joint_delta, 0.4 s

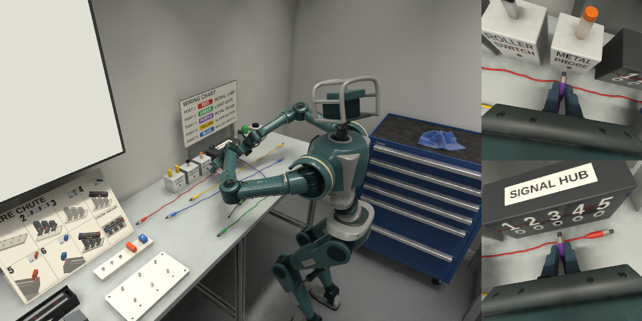R joints 101 13 -112 85 -117 62 84, 603 -18 900, 61 1 -79, 1 -100 0, 13. L joints 75 39 -76 97 -132 75 59, 607 177 906, 61 0 -79, 2 -100 1, 13. Torso joints 330. Base. Camera -317 1163 1774, 51 -69 -52, -80 -60 0

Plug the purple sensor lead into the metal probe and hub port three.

R495492503465501490482487 L499481497471490482488487 B500500500
